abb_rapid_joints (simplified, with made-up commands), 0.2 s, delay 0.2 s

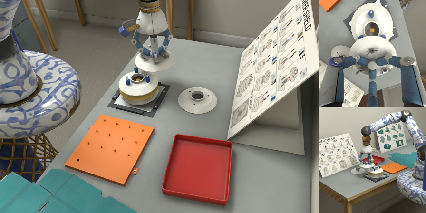R joints 25 46 78 107 -49 70 -48, 436 206 120, 0 -1 -100, -46 89 0, 20, tips 0 -19 132, 16 8 132, -15 8 132. Torso joints 526. Base. Camera 729 -473 614, -28 67 -69, 94 34 -6
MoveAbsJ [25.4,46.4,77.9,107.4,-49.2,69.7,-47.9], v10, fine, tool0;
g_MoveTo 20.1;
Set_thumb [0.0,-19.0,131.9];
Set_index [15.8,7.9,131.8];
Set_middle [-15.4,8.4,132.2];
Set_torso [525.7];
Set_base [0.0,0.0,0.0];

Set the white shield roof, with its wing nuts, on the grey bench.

MoveAbsJ [6.9,54.3,70.3,87.2,-52.4,75.8,-48.2], v500, fine, tool0;
g_MoveTo 5.6;
Set_thumb [0.0,-16.4,130.5];
Set_index [12.3,5.7,129.8];
Set_middle [-11.6,6.0,130.1];
Set_base [0.1,-0.1,0.0];
